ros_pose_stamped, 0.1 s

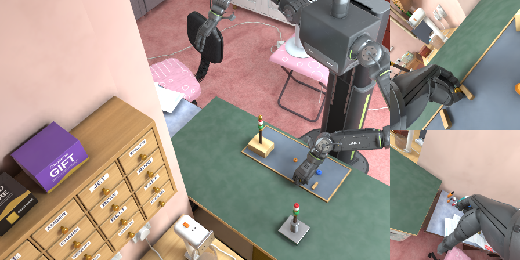R 456 -350 316, 0 0 -100, 100 0 0, 81, tips 13 -10 103, 18 89 104, 3 90 105, -11 90 102, -24 88 86. L 485 298 22, 0 0 -100, -100 -5 0, 8, tips 13 -30 104, 21 -51 105, 4 -50 104, -8 -34 49, -18 -34 44. Base. Camera 1162 920 1433, -26 -60 -76, -83 53 -14
right_pose: {position: {x: 0.4557, y: -0.3500, z: 0.3161}, orientation: {x: -0.707, y: -0.707, z: 0.000, w: 0.001}}
right_gripper: {position: 0.0806}
right_thumb: {thumb_x: 0.0125, thumb_y: -0.0104, thumb_z: 0.1033}
right_index: {index_x: 0.0177, index_y: 0.0890, index_z: 0.1043}
right_middle: {middle_x: 0.0033, middle_y: 0.0896, middle_z: 0.1053}
right_ring: {ring_x: -0.0105, ring_y: 0.0899, ring_z: 0.1022}
right_little: {little_x: -0.0237, little_y: 0.0878, little_z: 0.0858}
left_pose: {position: {x: 0.4845, y: 0.2980, z: 0.0217}, orientation: {x: -0.725, y: 0.689, z: 0.001, w: 0.001}}
left_gripper: {position: 0.0076}
left_thumb: {thumb_x: 0.0130, thumb_y: -0.0304, thumb_z: 0.1036}
left_index: {index_x: 0.0207, index_y: -0.0512, index_z: 0.1051}
left_middle: {middle_x: 0.0045, middle_y: -0.0499, middle_z: 0.1040}
left_ring: {ring_x: -0.0081, ring_y: -0.0338, ring_z: 0.0492}
left_little: {little_x: -0.0178, little_y: -0.0339, little_z: 0.0443}
base: {forward: 0.0000, left: 0.0000, turn_left: 0.000}

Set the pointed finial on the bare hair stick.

right_pose: {position: {x: 0.4561, y: -0.3498, z: 0.3160}, orientation: {x: -0.707, y: -0.707, z: 0.001, w: 0.002}}
left_pose: {position: {x: 0.4846, y: 0.2977, z: 0.0371}, orientation: {x: -0.728, y: 0.686, z: 0.002, w: 0.000}}
left_gripper: {position: 0.0000}
left_thumb: {thumb_x: 0.0140, thumb_y: -0.0434, thumb_z: 0.0986}
left_index: {index_x: 0.0189, index_y: -0.0434, index_z: 0.1027}
left_middle: {middle_x: 0.0045, middle_y: -0.0449, middle_z: 0.1020}
left_ring: {ring_x: -0.0081, ring_y: -0.0348, ring_z: 0.0474}
left_little: {little_x: -0.0175, little_y: -0.0340, little_z: 0.0440}
